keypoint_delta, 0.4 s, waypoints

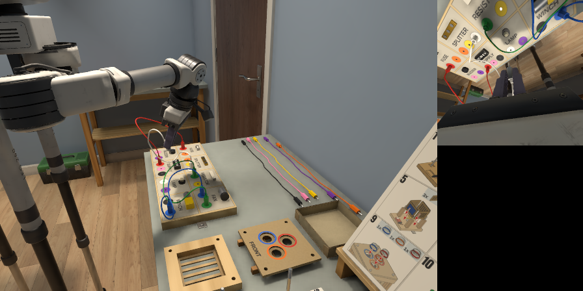R -153 328 724, -35 93 6, -16 0 -99, 12. Base. Camera 1285, -1 43 90, 100 3 0

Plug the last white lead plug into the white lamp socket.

R504573487451474504453474528 B500500500
